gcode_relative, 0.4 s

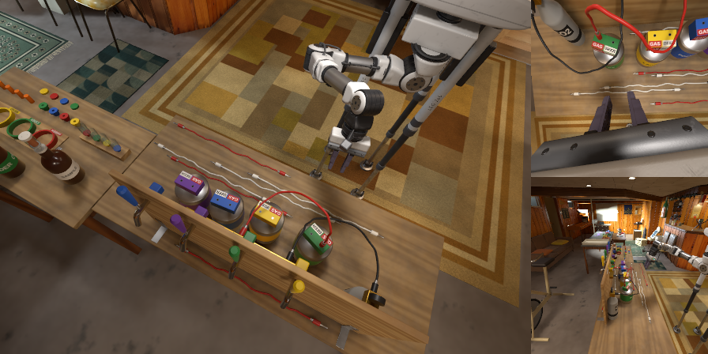R 711 -114 378, 33 4 -94, 17 -99 2, 28. Base. Camera 1206 -157 1085, -44 -17 -88, -46 89 5

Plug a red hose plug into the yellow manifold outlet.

G91 G1 X-50.5 Y-84.4 Z4.0 A-0.1 B3.1 C2.5 S28.2
